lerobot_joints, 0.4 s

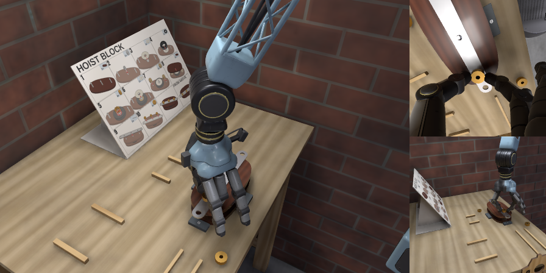R joints -13 37 18 121 -27 26 -117, 548 261 78, 1 0 -100, -98 19 -1, 23, tips 0 -24 176, 30 109 169, 0 22 177, -30 101 173. Torso joints 621. Camera 160 645 688, 56 -54 -63, -68 -73 2
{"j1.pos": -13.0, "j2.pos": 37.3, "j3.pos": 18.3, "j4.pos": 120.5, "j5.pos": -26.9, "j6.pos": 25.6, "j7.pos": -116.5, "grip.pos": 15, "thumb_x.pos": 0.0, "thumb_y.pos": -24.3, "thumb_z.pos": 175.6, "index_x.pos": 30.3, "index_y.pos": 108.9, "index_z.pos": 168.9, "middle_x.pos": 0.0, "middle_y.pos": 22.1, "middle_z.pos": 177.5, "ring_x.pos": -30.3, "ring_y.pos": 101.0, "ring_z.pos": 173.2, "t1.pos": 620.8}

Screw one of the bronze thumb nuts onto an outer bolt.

{"j1.pos": -22.1, "j2.pos": 36.0, "j3.pos": 7.2, "j4.pos": 120.4, "j5.pos": -11.3, "j6.pos": 24.0, "j7.pos": -85.8, "grip.pos": 5, "thumb_x.pos": 0.0, "thumb_y.pos": -17.3, "thumb_z.pos": 173.6, "index_x.pos": 30.3, "index_y.pos": 98.8, "index_z.pos": 174.8, "middle_x.pos": 0.0, "middle_y.pos": 11.1, "middle_z.pos": 174.5, "ring_x.pos": -30.3, "ring_y.pos": 95.2, "ring_z.pos": 176.2, "t1.pos": 620.8}
